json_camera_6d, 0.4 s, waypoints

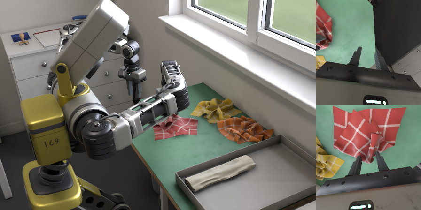R 55 34 1578, 5 86 50, -92 23 -30, 40. L -101 -49 1631, 5 86 51, -77 -29 57, 39. Base. Camera 875, -5 -86 -50
{"right": {"position": [0.055, 0.034, 1.578], "rotation": [0.377, 0.449, -0.810, -0.925, 0.232, -0.302], "gripper": 0.040}, "left": {"position": [-0.101, -0.049, 1.631], "rotation": [-0.637, 0.422, -0.645, -0.769, -0.289, 0.570], "gripper": 0.039}, "base": [0.000, 0.000, 0.000]}

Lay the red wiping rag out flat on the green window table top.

{"right": {"position": [0.081, 0.005, 1.541], "rotation": [0.213, 0.482, -0.850, -0.976, 0.153, -0.158], "gripper": 0.040}, "left": {"position": [-0.101, -0.048, 1.625], "rotation": [-0.603, 0.434, -0.670, -0.796, -0.271, 0.541], "gripper": 0.039}, "base": [0.000, 0.000, 0.000]}
